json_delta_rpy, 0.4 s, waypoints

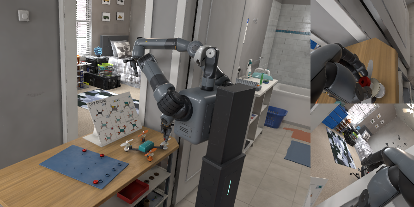R 685 -26 470, 24 -36 -90, 86 -36 37, 96, tips 17 -13 122, 29 106 123, 6 107 125, -18 107 121. L 353 -62 87, 3 0 -100, -74 67 -2, 20, tips 17 -29 123, 25 -66 124, 6 -66 124, -14 -43 56. Base. Camera -689 1024 828, 70 -64 -32, -65 -75 8

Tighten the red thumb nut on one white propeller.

{"right": {"position": {"x": -0.2, "y": -0.1, "z": 0.3}, "thumb": {"thumb_x": 0.0, "thumb_y": 0.1, "thumb_z": 0.0}, "index": {"index_x": 0.0, "index_y": -0.1, "index_z": 0.0}, "middle": {"middle_x": 0.0, "middle_y": -0.1, "middle_z": 0.0}, "ring": {"ring_x": 0.0, "ring_y": -0.1, "ring_z": 0.0}}, "left": {"position": {"x": 0.1, "y": -2.0, "z": 1.2}, "rotation": {"roll": -0.5, "pitch": 0.3, "yaw": 27.9}, "grip": 0.34, "thumb": {"thumb_x": -0.1, "thumb_y": 6.4, "thumb_z": 0.0}, "index": {"index_x": 1.0, "index_y": -5.5, "index_z": 0.0}, "middle": {"middle_x": 0.0, "middle_y": -5.5, "middle_z": 0.1}, "ring": {"ring_x": 0.0, "ring_y": 1.0, "ring_z": 5.0}}}
